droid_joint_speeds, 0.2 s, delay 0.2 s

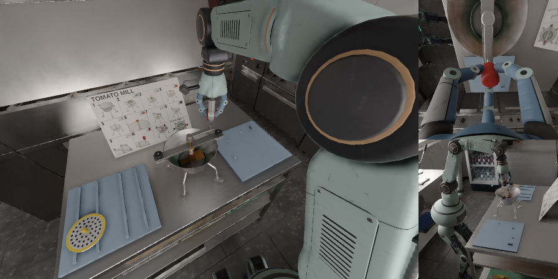R joints -6 10 80 1 80 24, 475 51 300, 1 3 -100, 94 -33 0, 20, tips 0 -16 145, 18 10 146, -15 10 146. Torso joints 243. Base. Camera 52 186 632, 67 -20 -71, -29 -96 0

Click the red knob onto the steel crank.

[0.01, 0.02, 0.11, 0.01, -0.11, -0.01, 0.96, 0.000, -0.015, 0.010, 0.025, 0.015, 0.020, -0.020, 0.015, 0.020, 0.000, 0.000, 0.000, 0.00]
